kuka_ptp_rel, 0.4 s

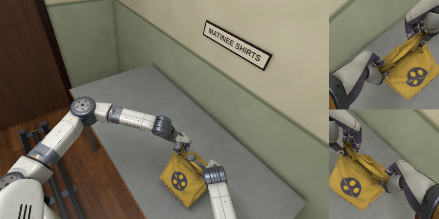R joints 101 34 -98 86 80 -58 49, 659 -101 206, -8 14 -99, 98 19 -5, 5, tips 17 38 124, 21 58 126, 4 58 125, -13 52 121, -28 54 109. L joints 100 27 -98 83 81 -58 50, 659 47 207, -8 -14 -99, -97 24 5, 6, tips 15 -40 122, 21 -60 124, 4 -62 124, -13 -58 122, -28 -60 109. Torso joints 656. Base. Camera 202 -247 1026, 51 49 -71, 74 -66 8

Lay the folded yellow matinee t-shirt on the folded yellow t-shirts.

R: PTP_REL {A1 -1.16, A2 -1.61, A3 0.47, A4 -3.92, A5 1.55, A6 0.07, A7 -2.80}
R: GRIP(0.0)
L: PTP_REL {A1 -1.18, A2 -1.40, A3 0.54, A4 -3.88, A5 1.49, A6 0.22, A7 -2.90}
L: GRIP(0.0)
